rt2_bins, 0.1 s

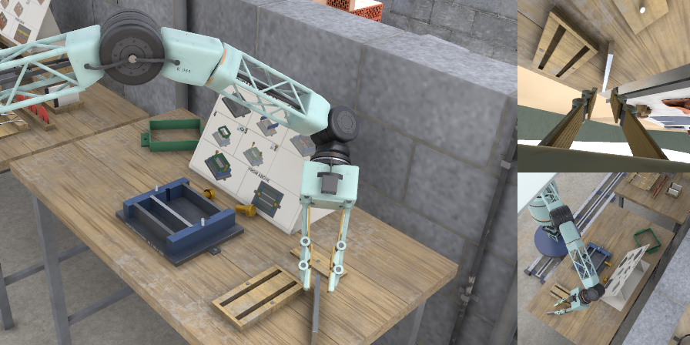R 679 -762 95, -62 -45 -64, 58 -81 0, 35. Base. Camera -119 -1275 912, 64 56 -52, 68 -73 5

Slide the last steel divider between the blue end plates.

0 128 128 126 128 128 128 204 128 128 128
